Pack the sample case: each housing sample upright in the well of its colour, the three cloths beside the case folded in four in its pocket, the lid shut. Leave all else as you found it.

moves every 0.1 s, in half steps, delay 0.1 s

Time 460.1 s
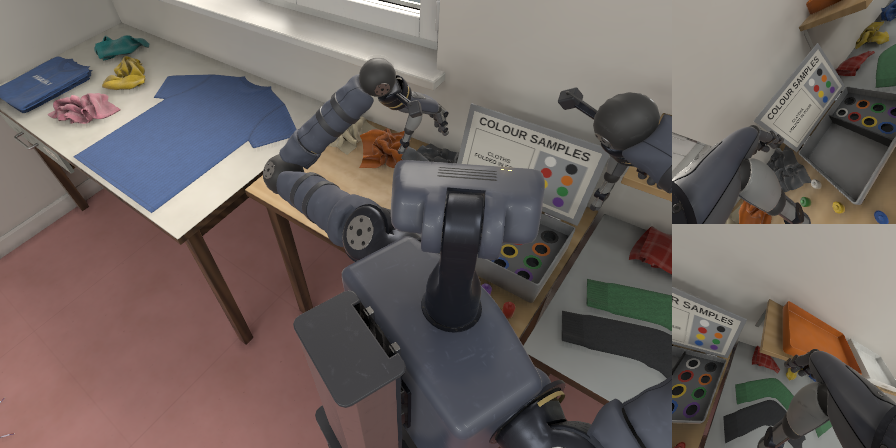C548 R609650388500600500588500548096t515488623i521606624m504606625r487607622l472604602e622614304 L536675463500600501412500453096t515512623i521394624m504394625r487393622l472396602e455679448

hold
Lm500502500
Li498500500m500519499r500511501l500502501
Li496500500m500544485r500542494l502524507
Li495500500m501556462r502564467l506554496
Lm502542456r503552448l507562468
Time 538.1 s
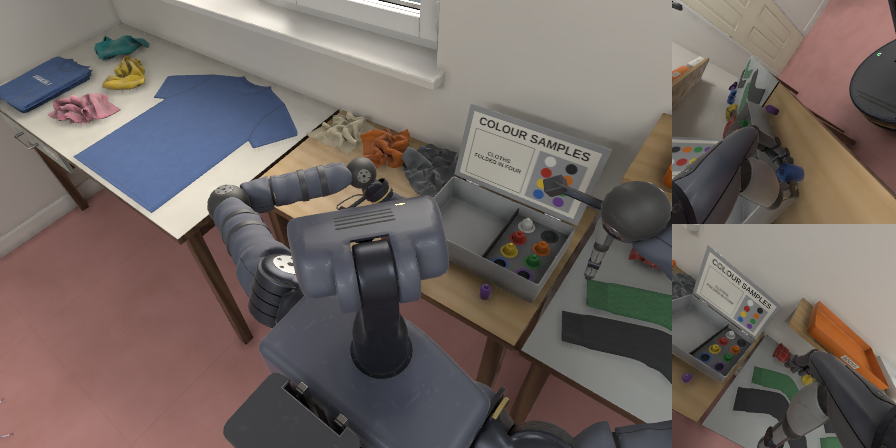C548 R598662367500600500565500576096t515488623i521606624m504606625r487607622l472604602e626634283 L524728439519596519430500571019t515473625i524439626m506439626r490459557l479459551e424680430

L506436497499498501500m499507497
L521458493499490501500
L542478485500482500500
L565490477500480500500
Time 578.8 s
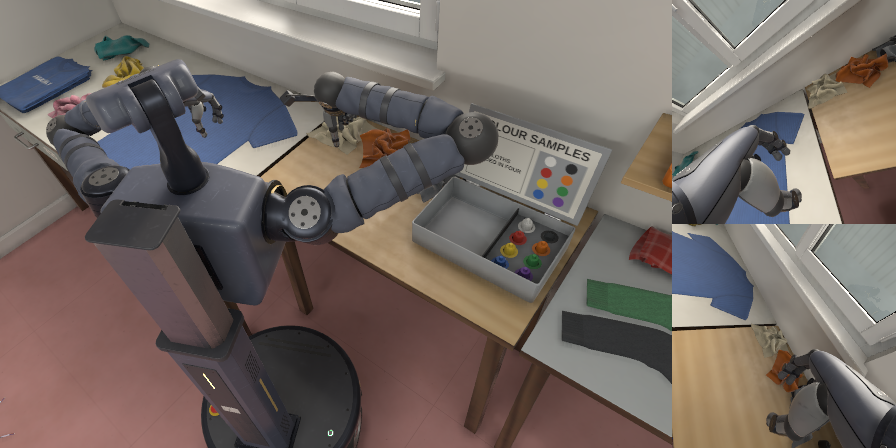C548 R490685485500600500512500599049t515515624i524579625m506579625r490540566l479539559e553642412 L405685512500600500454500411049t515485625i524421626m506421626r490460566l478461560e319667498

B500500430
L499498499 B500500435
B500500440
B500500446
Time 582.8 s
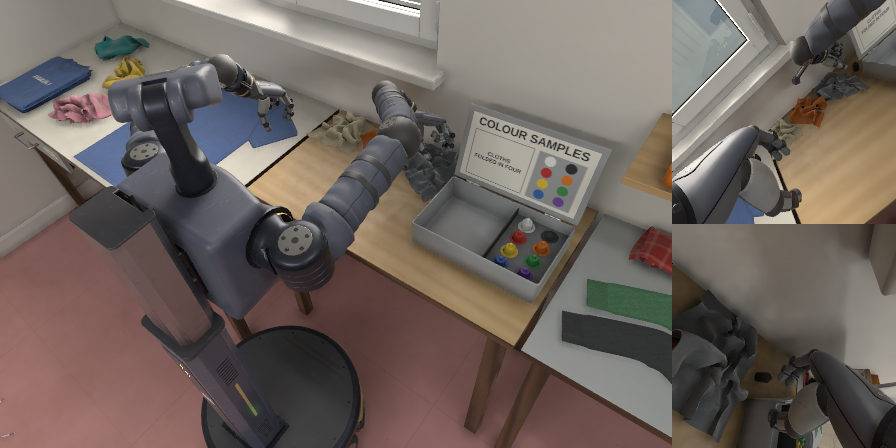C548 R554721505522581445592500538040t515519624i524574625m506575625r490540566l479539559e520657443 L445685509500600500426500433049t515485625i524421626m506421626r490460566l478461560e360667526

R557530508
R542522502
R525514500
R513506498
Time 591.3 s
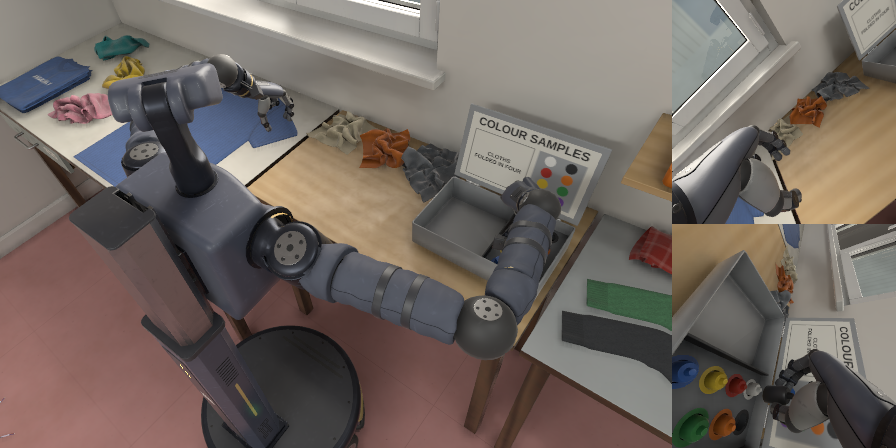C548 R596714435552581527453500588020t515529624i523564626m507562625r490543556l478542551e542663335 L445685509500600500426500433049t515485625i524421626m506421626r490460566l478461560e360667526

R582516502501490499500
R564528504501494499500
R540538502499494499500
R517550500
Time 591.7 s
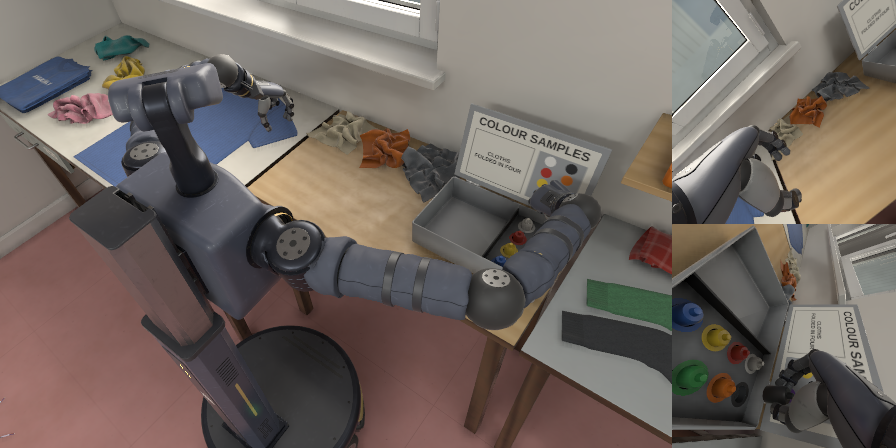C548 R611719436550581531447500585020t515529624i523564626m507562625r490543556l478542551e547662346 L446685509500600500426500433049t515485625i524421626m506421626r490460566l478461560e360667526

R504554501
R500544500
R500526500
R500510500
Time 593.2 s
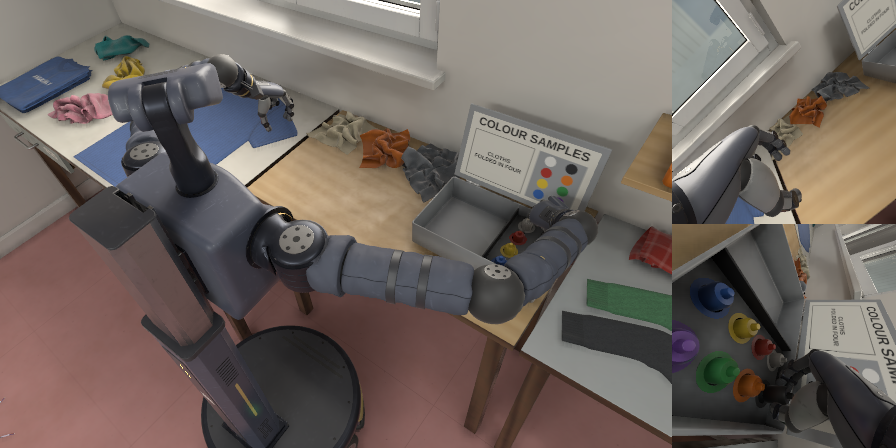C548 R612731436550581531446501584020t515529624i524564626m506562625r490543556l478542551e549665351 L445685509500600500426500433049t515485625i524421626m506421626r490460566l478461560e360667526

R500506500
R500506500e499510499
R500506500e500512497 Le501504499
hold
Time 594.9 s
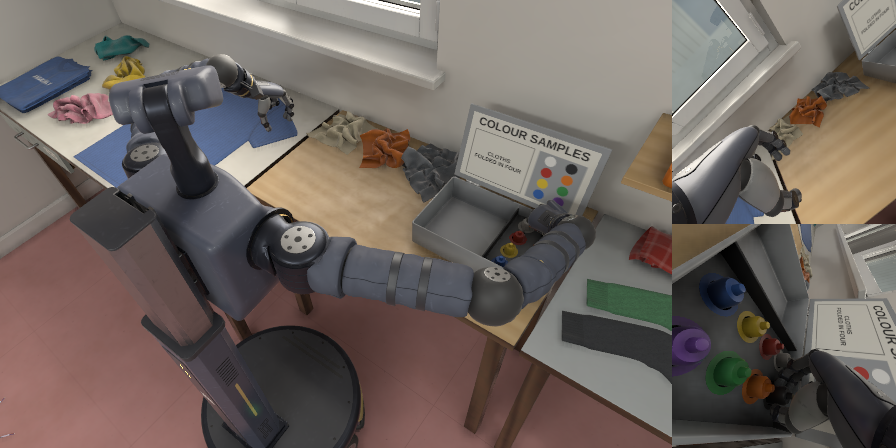C548 R612734436550581531446501584023t515527625i525565626m506563625r490543556l478542551e549668352 L445685509500600500426500433049t515485625i524421626m506421626r490460566l478461560e360667526

Rt500496500i500504500m500504500
Rt500498500i500504500m500504500r500499502l500499501
hold
Ri500501500r500500503l500500503
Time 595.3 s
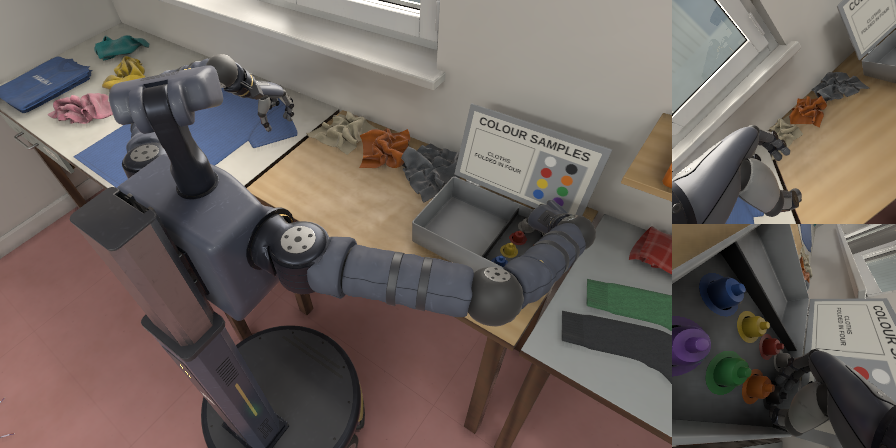C548 R612734436550581531446501584030t515524625i525570626m506568625r490543557l478542551e549668352 L445685509500600500426500433049t515485625i524421626m506421626r490460566l478461560e360667526

Ri499499500r500500504l500499503
R500496500
R500488500r500500503l501497504
R499476499r500500502l501498503
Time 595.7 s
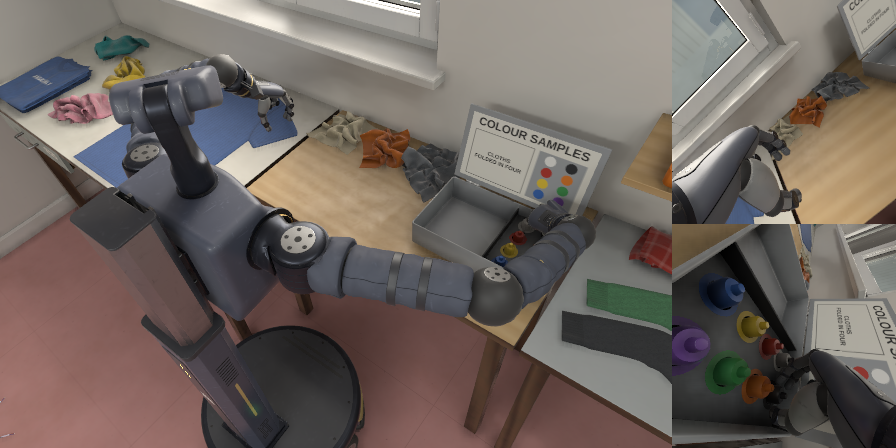C548 R612734436550581531446501584031t515524625i524569626m506569625r490542561l478540554e549668351 L445685509500600500426500433049t515485625i524421626m506421626r490460566l478461560e360667526

R497462497r500500502l501499503
R497466497r500500502
R499482499m501500500l501500502
R500496500501500501500r500499501
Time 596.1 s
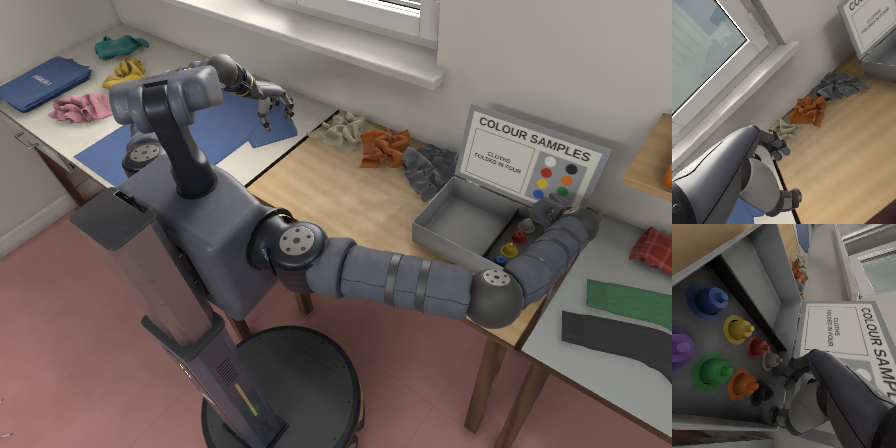C548 R612727435550581531446501584030t515524625i524569626m506569625r490542564l479539558e549666349 L445685509500600500426500433049t515485625i524421626m506421626r490460566l478461560e360667526

Rr500499501
hold
Rr500499501
R499494499
R496484496r500499501
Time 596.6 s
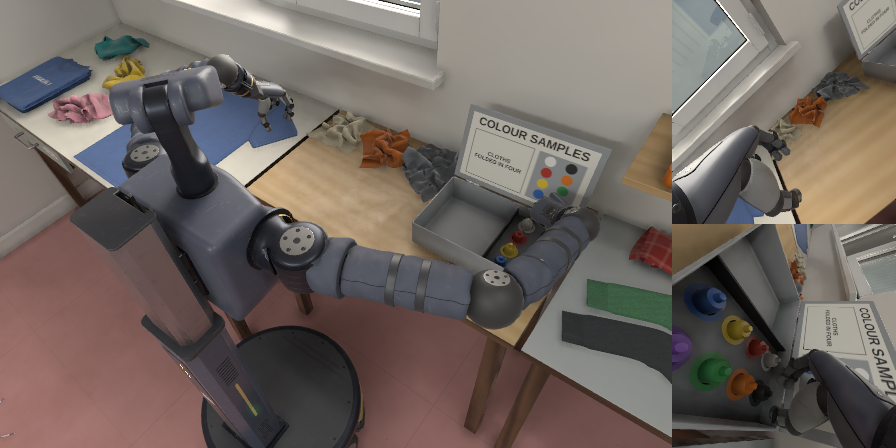C548 R612727435549581532446500584030t515524625i524569626m507569625r490541565l479538559e549666349 L445685509500600500426500433049t515485625i524421626m506421626r490460566l478461560e360667526

R491468492t500499500i500501500m500501500
R486452486500502500500
R474448486499508504500m500502500
R458456492496518510500
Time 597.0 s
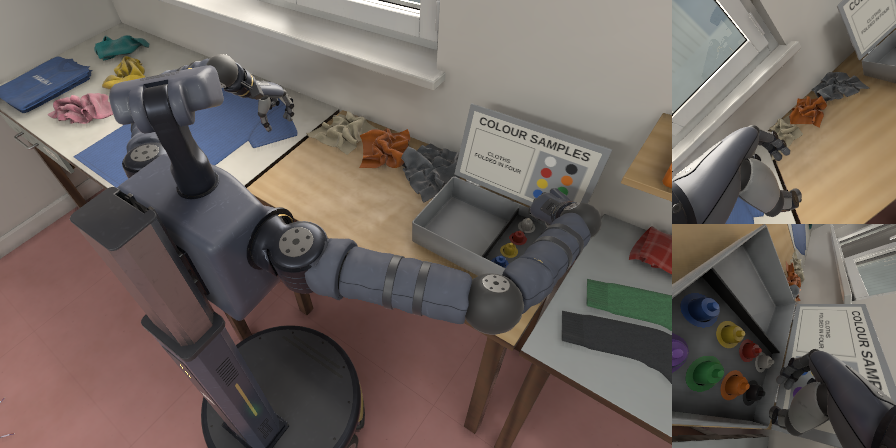C548 R610721434550581532446500584032t515523625i524570626m507570625r490540566l479539559e547665345 L445685509500600500426500433049t515485625i524421626m506421626r490460566l478461560e360667526

R442466502494526514500i500501500
R429470512496528516500
R420474519496528516500t500499500
R413478526494528517500e491492486
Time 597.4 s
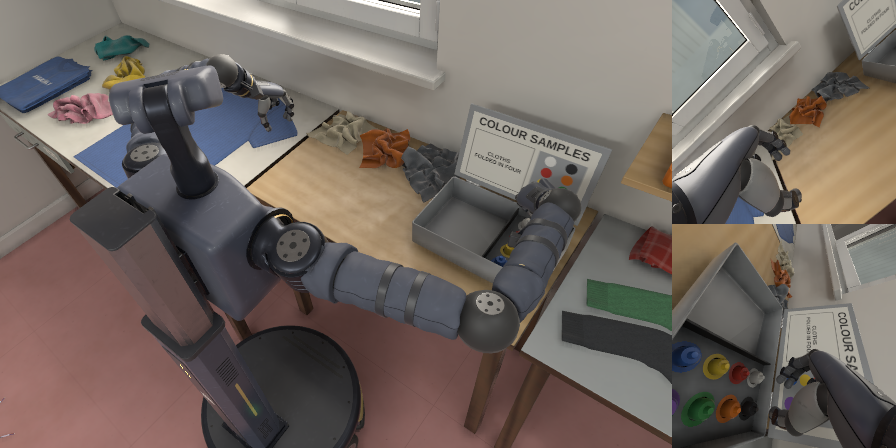C548 R597713434546587520463498593033t515523625i524571626m507571625r490540566l479539559e543664336 L445685509500600500426500433049t515485625i524421626m506421626r490460566l478461560e360667526

R410480532494528517500i500501500m500501500
R410482535496528516500
R414484536496528516500t500499500
R420484536497528517500
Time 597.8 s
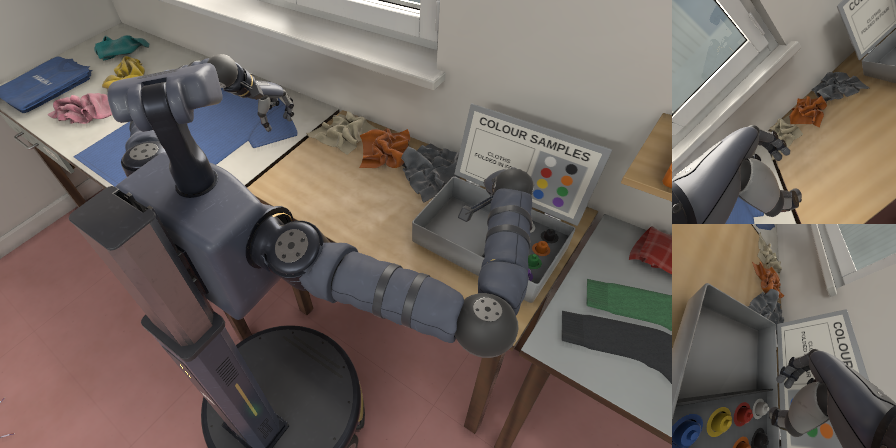C548 R580709439540591509480499598035t515522625i524572626m507572625r490540566l479539559e543663336 L445685509500600500426500433049t515485625i524421626m506421626r490460566l478461560e360667526

R427484537499528518500i500501500m500501500
R430484537502528518500
R431484539502526518500t500499500e516478538
R431484542503526520500e516472544
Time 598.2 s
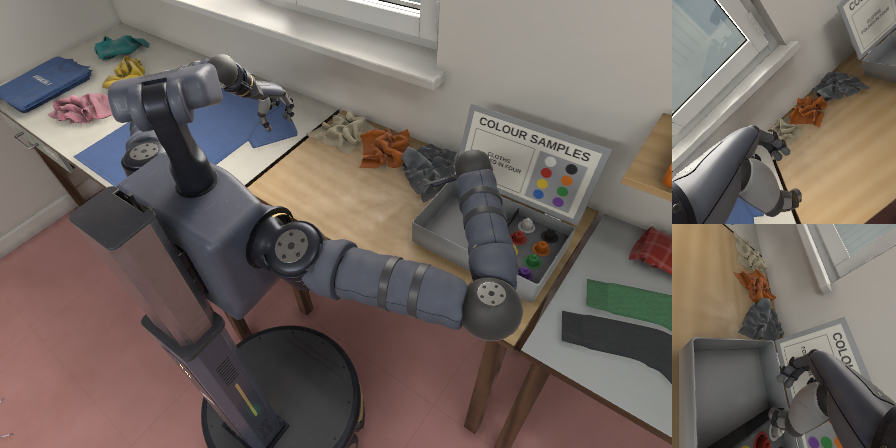C548 R561706448528596501503498600036t515522625i524573626m507573625r490540566l479539559e546659344 L445685509500600500426500433049t515485625i524421626m506421626r490460566l478461560e360667526

R431482544504526518500e516472549
R431484547504528518500e516472555
R434486550504528518500t501499500i500501500m500501500e515472565
R435488551504526518500e512470571
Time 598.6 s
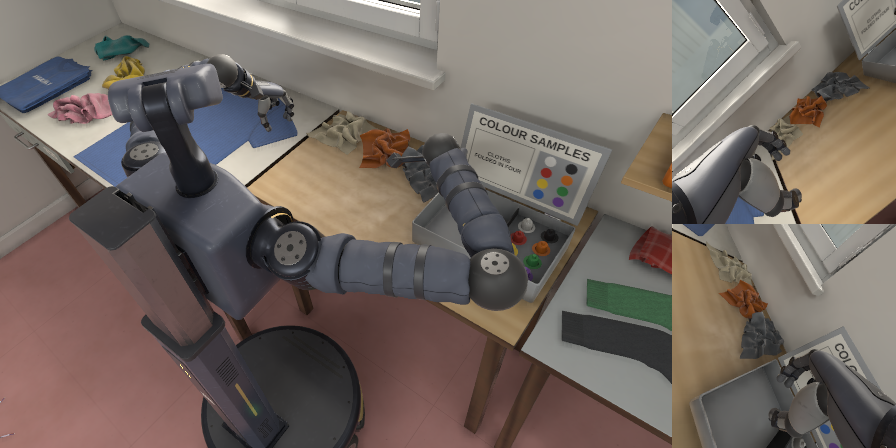C548 R546702457515599499522498597037t514521625i524573626m507573625r490540566l479539559e550653356 L445685509500600500426500433049t515485625i524421626m506421626r490460566l478461560e360667526

R438490551503524517500
R445490547502522516500t500499500
R458494537502518513500
R472496526503512508500
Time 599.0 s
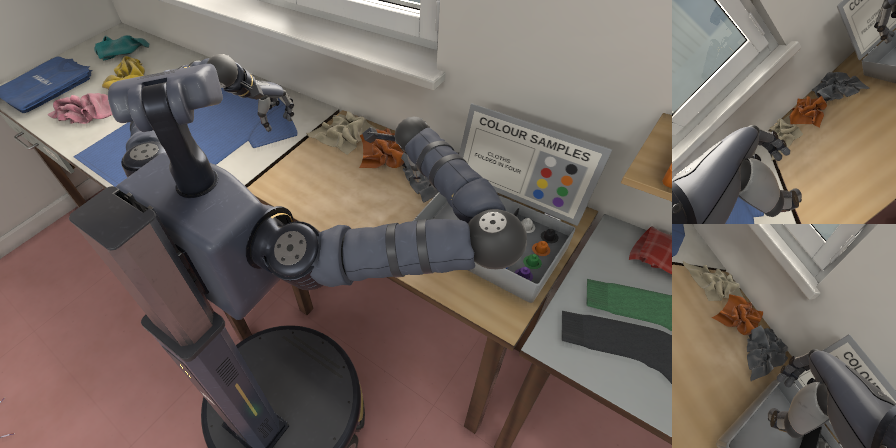C548 R534700466504600499537499593039t515520625i524574626m507574626r490540566l479539559e551649368 L445685509500600500426500433049t515485625i524421626m506421626r490460566l478461560e360667526

R486498514501506504500
hold
hold
R500500500
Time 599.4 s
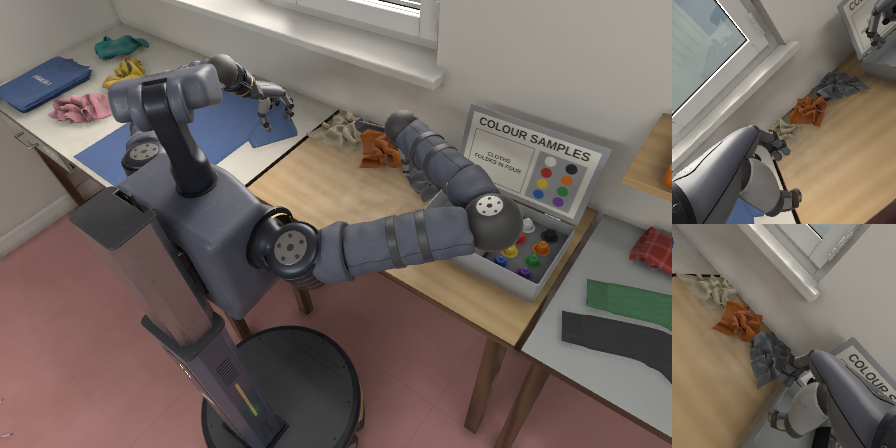C548 R530700470500600500543500591039t515520625i524574626m507574626r490540566l479539559e551647373 L445685509500600500426500433049t515485625i524421626m506421626r490460566l478461560e360667526

hold
Rt500499500i500502500
Rt500492501i498510501m499491495
Rt500481501i496521501m498475477
Rt500473499i494525499m499473462
Rt500476498i494522497m501481459
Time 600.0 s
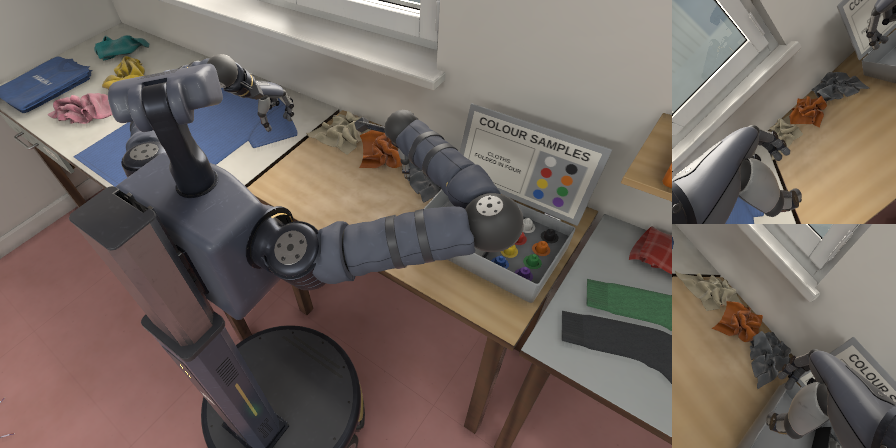C548 R530700470500600500542500591046t515512626i522584627m505563618r490540566l479539559e551647373 L445685509500600500426500433049t515485625i524421626m506421626r490460566l478461560e360667526

Ri495512496m501493475
Ri497505498m501498487
Rm500499494
Rm500500496
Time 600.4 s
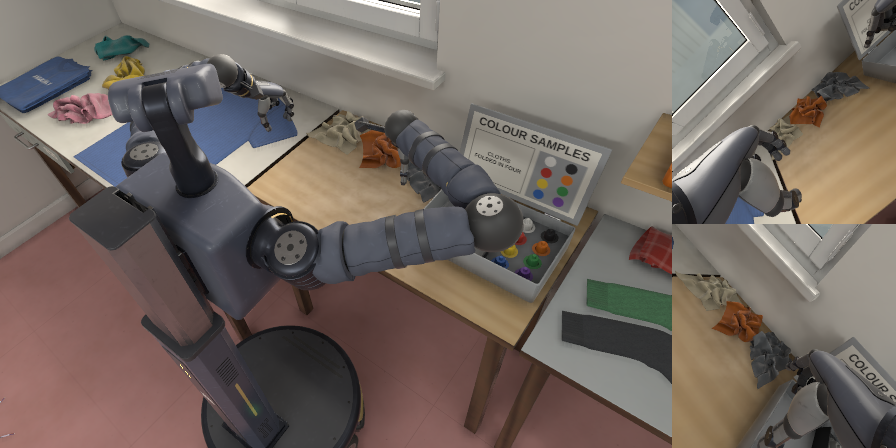C548 R530700470500600500542500591070t515489623i516603625m506543577r490540566l479539559e551647373 L445685509500600500426500433049t515485625i524421626m506421626r490460566l478461560e360667526

Rt500499500
hold
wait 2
R496502504t500501501i500501500 L497500503
R492504514t500504501i500497501 L494500506500502500500
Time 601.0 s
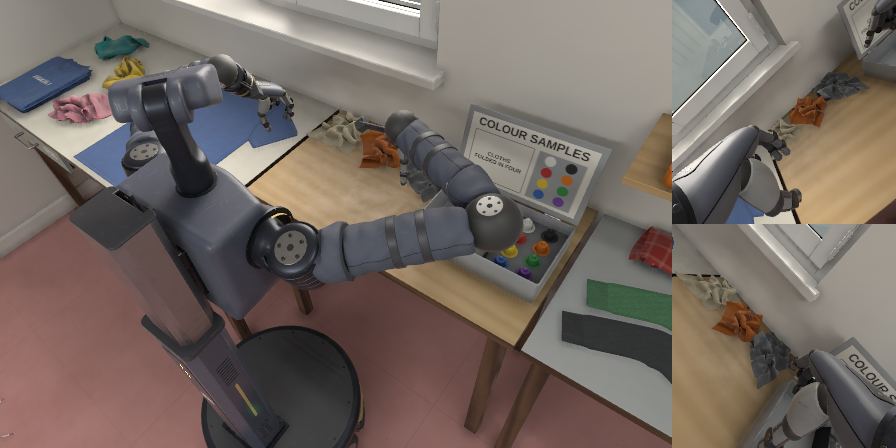C548 R530700470500600500542500591071t515488623i515604624m506544574r490540566l479539559e551647373 L445685509500600500426500433049t515485625i524421626m506421626r490460566l478461560e360667526

R483510528500496500500t500505502 L492500511500504500500
R475514543500494500500t500505502i500495502 L486502517500506500500
R469518554500492500500t500509502i500492502m500500497r500500498l500501499e496494561 L482502521500506500500
R465520561500492500500t500506500i500494500m501500500r499500500l500501501e494494569 L480502523500508500500
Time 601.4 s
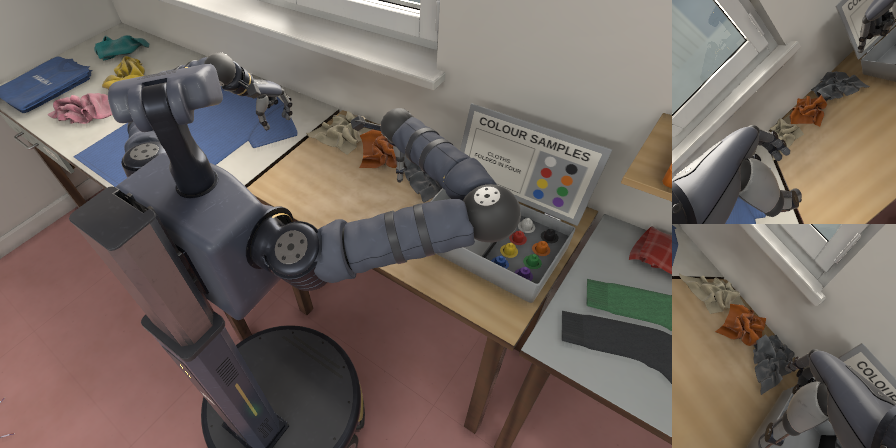C548 R527702476500600500540500591065t515492624i515601625m506544574r490540566l479539559e551647380 L444685511500600500424500435049t515485625i524421626m506421626r490460566l478461560e356667525

R464520563500492500500t500510500i500493499m500500501r500500501e491498572 L479502524500508500500
R467522563501492501500t500506499r500500501l500500501e488502569 L480502526500508500500
R467522563501492501500t500506499 L482500524500508500500
R465522561501492499500t500508499i500494499 L480500523500508500500
